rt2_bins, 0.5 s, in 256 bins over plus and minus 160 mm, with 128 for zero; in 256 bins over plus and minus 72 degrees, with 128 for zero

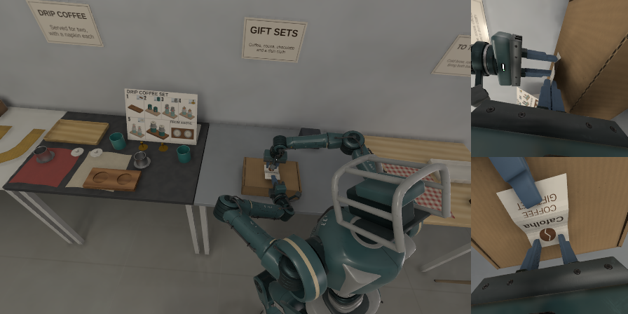R 556 -61 94, 15 -8 -99, 51 86 1, 35. L 480 -21 102, 94 -31 -12, -11 4 -99, 0. Base. Camera -50 514 1058, 57 -33 -75, -44 -89 5

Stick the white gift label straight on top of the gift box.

0 128 128 128 128 128 128 174 126 129 129 127 128 128 220 128 128 128
